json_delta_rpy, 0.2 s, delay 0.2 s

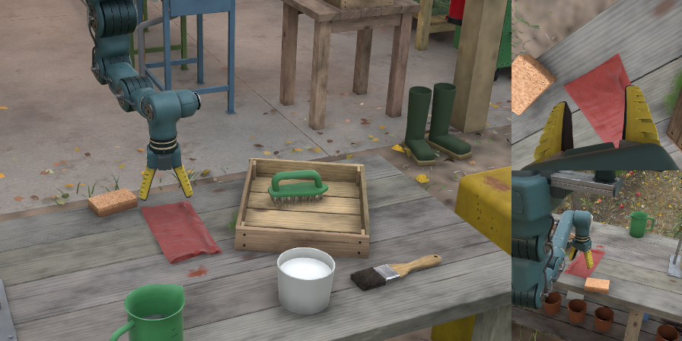R -3 415 52, -2 1 -100, -96 27 2, 84. Base. Camera 496 2033 983, -37 -81 -45, -91 41 2

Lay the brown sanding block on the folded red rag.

{"arm": {"position": {"x": 28.4, "y": -20.8, "z": 2.8}, "rotation": {"roll": -0.1, "pitch": -0.5, "yaw": -14.8}, "grip": 0.94}}
